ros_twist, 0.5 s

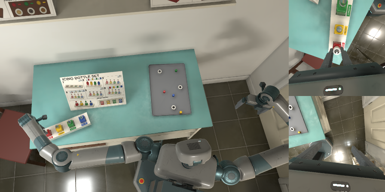R 480 -319 320, 0 0 -100, 0 -100 0, 128. L 36 927 119, 0 0 -100, -59 -81 0, 31. Base. Camera -121 212 1659, 36 8 -93, 27 -96 2

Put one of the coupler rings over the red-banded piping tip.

right_twist: {linear: {x: 0.000, y: 0.000, z: 0.000}, angular: {x: 0.00, y: 0.00, z: 0.00}}
right_gripper: {position: 0.128}
left_twist: {linear: {x: 0.000, y: 0.001, z: -0.015}, angular: {x: 0.00, y: 0.00, z: -0.24}}
left_gripper: {position: 0.025}
cmd_vel: {linear: {x: 0.000, y: 0.000}, angular: {z: 0.000}}
